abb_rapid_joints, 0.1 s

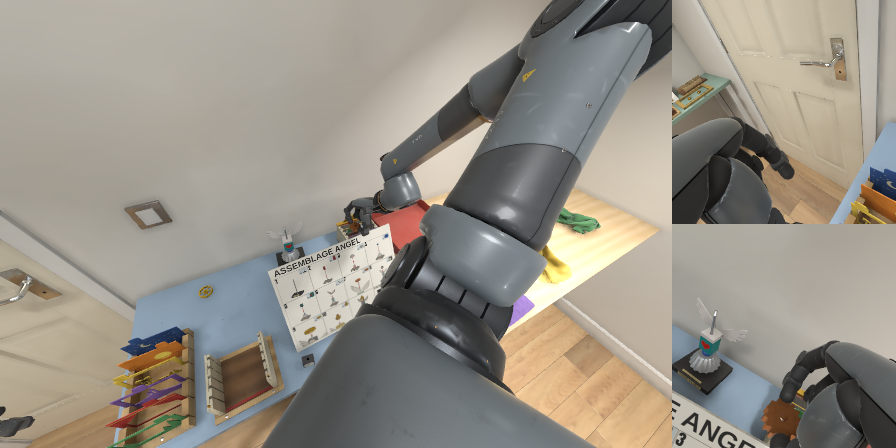R joints 16 137 -67 120 -135 -4 -85, 330 -512 295, 9 18 -98, 88 -47 0, 16, tips 18 24 108, 26 68 109, 6 45 64, -14 43 56. L joints 48 79 -51 117 -129 67 -87, 546 209 331, 11 -26 -96, -85 -52 4, 26, tips 17 -17 123, 26 -75 125, 6 -43 75, -13 -40 66. Torso joints 844. Base. Head -55 45. Camera 97 -67 802, 41 -58 -70, -82 -57 0
T_ROB_R: MoveAbsJ [15.6,136.9,-67.2,120.4,-134.8,-3.6,-84.8], vmax, fine, tool0;
T_ROB_R: g_MoveTo 16.1;
T_ROB_R: Set_thumb [17.7,23.6,107.6];
T_ROB_R: Set_index [25.9,67.8,109.1];
T_ROB_R: Set_middle [5.6,44.6,63.6];
T_ROB_R: Set_ring [-13.6,43.2,56.1];
T_ROB_L: MoveAbsJ [47.6,78.9,-50.8,116.5,-128.9,67.2,-87.5], vmax, fine, tool0;
T_ROB_L: g_MoveTo 25.6;
T_ROB_L: Set_thumb [16.6,-17.2,123.5];
T_ROB_L: Set_index [26.1,-75.2,125.0];
T_ROB_L: Set_middle [5.6,-43.4,74.6];
T_ROB_L: Set_ring [-13.1,-40.3,66.4];
Set_torso [844.4];
Set_base [0.0,0.0,0.0];
Set_head [-55.1,44.6];

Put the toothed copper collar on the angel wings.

T_ROB_R: MoveAbsJ [7.5,132.9,-52.2,119.4,-129.9,5.5,-82.8], vmax, fine, tool0;
T_ROB_R: g_MoveTo 1.1;
T_ROB_R: Set_thumb [18.8,28.5,105.7];
T_ROB_R: Set_index [24.9,60.6,106.4];
T_ROB_R: Set_middle [5.6,44.6,63.5];
T_ROB_R: Set_ring [-13.4,42.8,56.5];
T_ROB_L: Set_thumb [16.5,-17.3,123.5];
T_ROB_L: Set_index [26.2,-75.2,125.0];
T_ROB_L: Set_middle [5.6,-44.3,73.9];
T_ROB_L: Set_ring [-13.3,-40.6,66.1];
